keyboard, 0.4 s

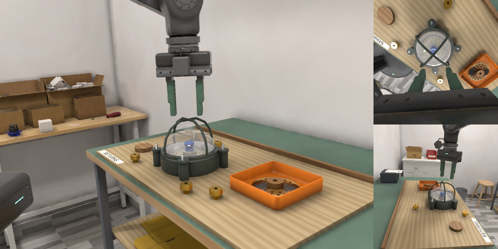R -8 147 719, 0 100 0, 99 0 -15, 46. Camera 298, -1 24 97, 100 5 0

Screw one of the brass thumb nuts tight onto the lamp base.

> a5 f51 s79 q3 x10
